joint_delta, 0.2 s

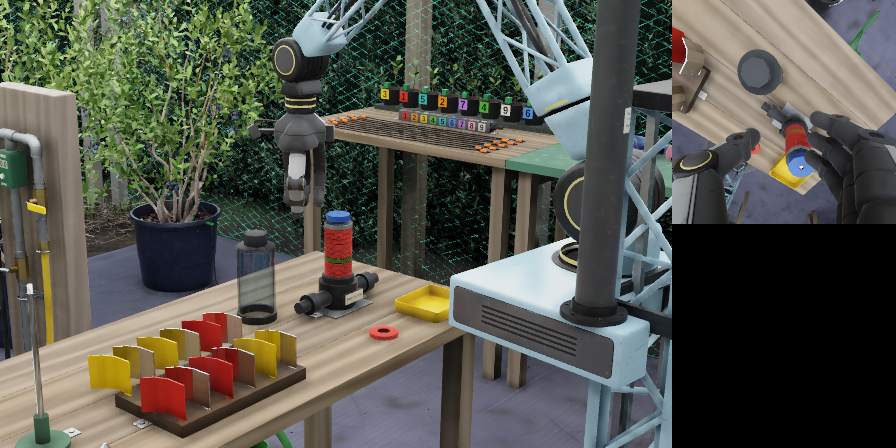R joints -13 27 -6 104 4 49 52, 694 90 232, 0 1 -100, 68 -74 0, 63, tips 0 -44 176, 30 42 178, 0 42 178, -30 41 178. Torso joints 513. Camera -770 1302 745, 72 -64 -28, -66 -75 0

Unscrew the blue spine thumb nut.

R464498443506529504695500t500500500i500499500m500500500r500500500
